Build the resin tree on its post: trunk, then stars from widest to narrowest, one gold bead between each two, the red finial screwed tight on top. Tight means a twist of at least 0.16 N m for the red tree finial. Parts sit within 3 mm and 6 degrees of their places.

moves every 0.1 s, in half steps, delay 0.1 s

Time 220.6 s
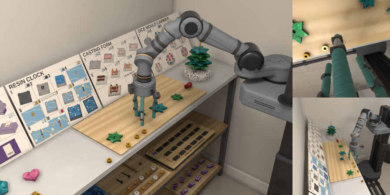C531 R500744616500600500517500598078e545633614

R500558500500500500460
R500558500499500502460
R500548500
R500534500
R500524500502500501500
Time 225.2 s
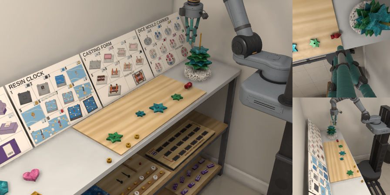C531 R565694734500600499518501598020e594610685

R542466581
R534472565
R521482543
R507492520
R501498506
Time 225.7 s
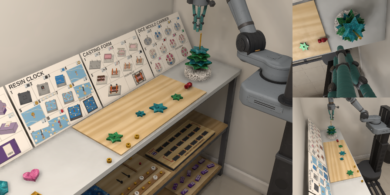C531 R574687751500600499518501598020e599615697

hold
hold
R508502519
R520506537
R528514553500498500500
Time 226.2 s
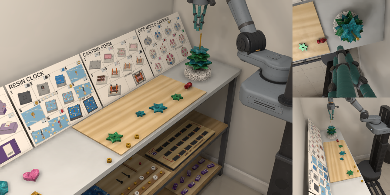C531 R576687753500600500518500598020e600617701

R530518557
R522522544
R513524527
R504524511
R500522503
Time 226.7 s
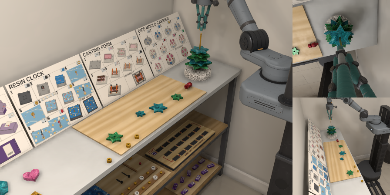C531 R582692764500600500517501598020e602624709

R500522500
R500524500
R500534500e492506494
R500548500e489510494
R500566500
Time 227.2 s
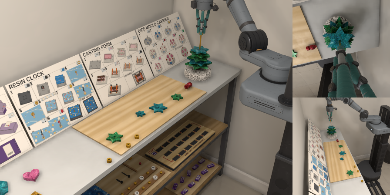C531 R582701764500600500517500599020e601626708

R500578500
R500574500502502501500
R500556500
R500536500
R500522500
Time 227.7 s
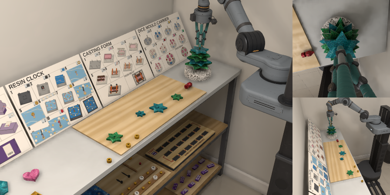C531 R582718764500600500518500598020e599630710

hold
R500502500
hold
hold
R500496500500500500540
R500494500500500500540
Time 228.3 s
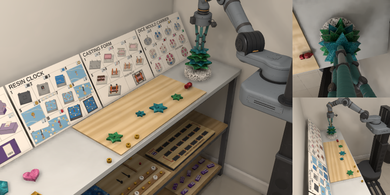C531 R582720764500600500518500598020e599630710

R500492500500500500540
R500490500500500500540
R500486500500500500536
R500482500
R500474500
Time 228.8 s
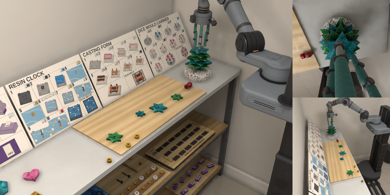C531 R581717764500600500518500598057e599629709

R501466496
R496468472
R489480442
R469498417498498499500
R455514407498496499500
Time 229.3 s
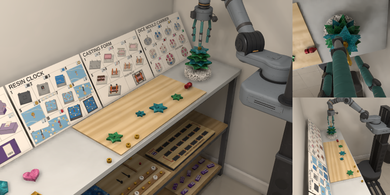C531 R580710756499600501518500598071e597620700

R446528408500494497500
R442532410
R441532411498496499500e456494442
R441532411500494500500
R440534410500494500500
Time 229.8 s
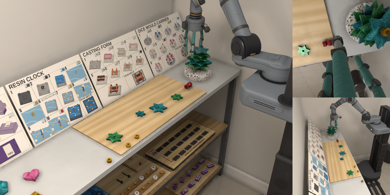C531 R564718732500600501513500599071e586616683

R440534410498494499500
R442534414497494500500
R440534413
R440532413500496500500
R440532410500494500500
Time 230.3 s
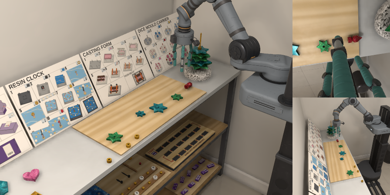C531 R547728708500600500508500600071e574617670

R440534410500494500500
R440534413500494500500
R439532415500494500500
R440532413499494502500
R440534413499494502500
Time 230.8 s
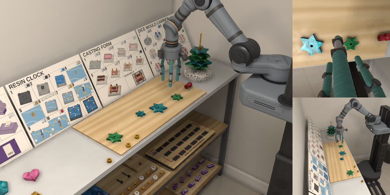C531 R530737684501600500503500600071e561621657

R444532421
R455524439500496500500
R469516457
R486508479499498502500
hold
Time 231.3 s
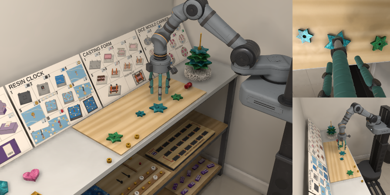C531 R518744667501600500499500600071e553627648

hold
hold
hold
hold
R500520500
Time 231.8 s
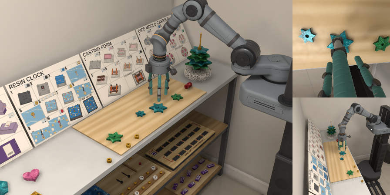C531 R518744667500600500499500600071e554626648

R503542500
R501558498
R500560500e483546502
R500550500e487540500
R501534498e490526503
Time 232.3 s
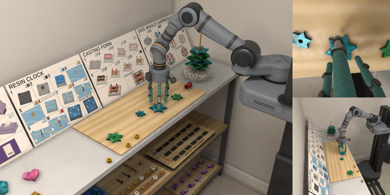C531 R519758667501600499499501600071e549636650

R499522502
R499516502
R500508500
hold
hold
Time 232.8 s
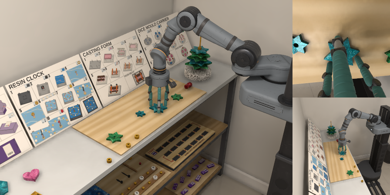C531 R518761667500600500499500600071e548639650

R500500500
R500500500500500500483
hold
R500500500
hold
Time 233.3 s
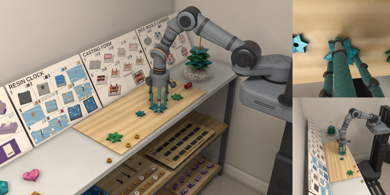C531 R518761667500600500499500600058e548639650

hold
hold
R500496500500500500494
R502476504
R508452513500502500500
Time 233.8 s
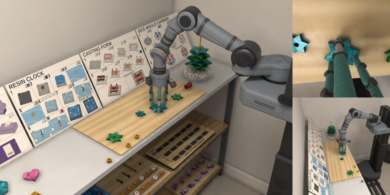C531 R519759667500600500499500600057e549637650

R520434537500506500500
R532428561500510500500
R538430576498512499500
R540432577498512499500
R540432577500514500500
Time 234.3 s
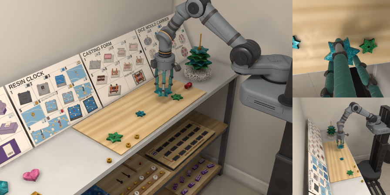C531 R527740683499600500508500600057e560624658

R540434577501514498500
R542434578501512498500
R542436581500512500500
R542436581498512499500
R540438580498512499500
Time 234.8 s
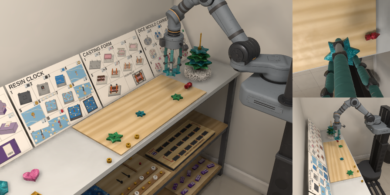C531 R539722704499600500520500598057e573616667

R540438580501512498500
R540438580501512498500
R541436583500512500500
R541438583500512500500
R542438584500512500500
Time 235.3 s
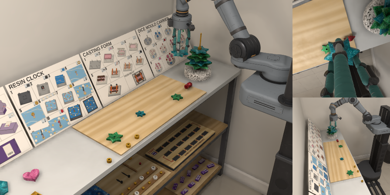C531 R550705726500600500531500595057e582614679

R542440581500512500500
R540440580500512500500
R538444576500512500500
R530458560500510500500
R521472543500506500500
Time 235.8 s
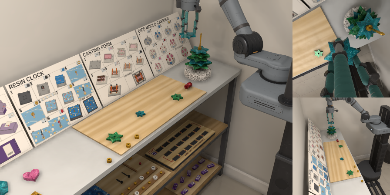C531 R561689746500600499542501591057e590618694

R507486520
hold
hold
hold
R526502522
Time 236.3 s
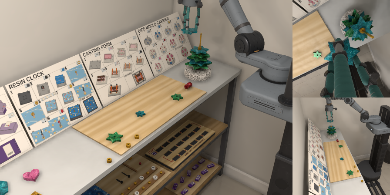C531 R562688748500600500542500591057e590619697

R551504545
R569508561
R576514566
R562518554
R541522535
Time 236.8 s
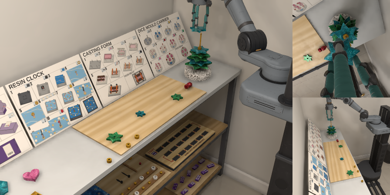C531 R579691762500600499542501591057e600624708

R518522516
R505522504
R500522500
R500522500e494504491
R500528500e492508491
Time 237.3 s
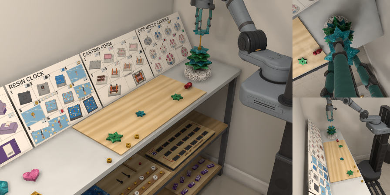C531 R582697764500600500542500591057e601626709

R500540500
R498558499
R500570500
R500564500502502501500
R500550500
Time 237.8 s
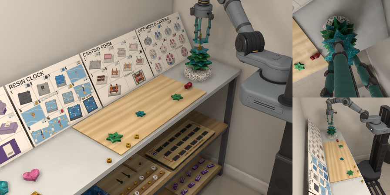C531 R582712764500600499543501590057e599629708

R500532500
R500518500
R500508500
hold
hold
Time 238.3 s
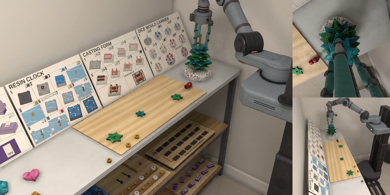C531 R582717764500600500543500590057e598631709

R500500500500500500512
hold
hold
hold
R500496500
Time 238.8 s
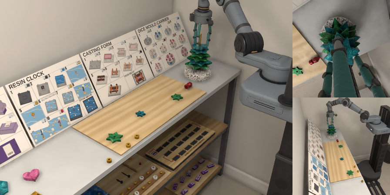C531 R582717764500600500543500590069e598631709

R500482500
R500468497
R489468474
R478476449
R463492425501498498500
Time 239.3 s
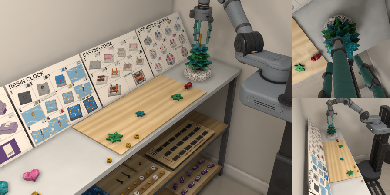C531 R579711759499600500543500590069e597625703

R454506411500496497500
R449516405498496499500
R451518409498496499500
R451520409498496499500
R449520407498496499500e464488434
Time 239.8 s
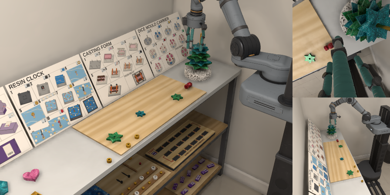C531 R566715735500600500539500592069e588617685

R448520406500496500500
R449518407500494500500
R451518409
R452520410498496499500
R451520409498494499500
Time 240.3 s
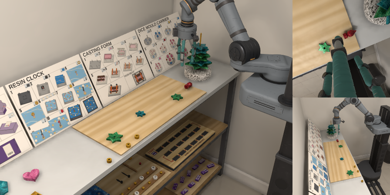C531 R552720710500600501536499593069e579614668

R448520409
R448520409499496502500
R451520409499494502500
R451520409500494500500
R451520409500496500500
